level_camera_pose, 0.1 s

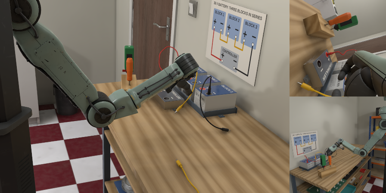R 186 572 1383, 43 80 42, -47 -19 86, 14, tips 22 33 129, 23 80 130, 8 53 90, -14 48 80. Base. Camera 1530, 2 40 91, 100 -4 0
R546643596543580542453481586014t500500500i500500500m500500500r500500500 B500500500

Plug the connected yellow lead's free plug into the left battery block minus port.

R546647594540581543451479585014t500500499m500500499
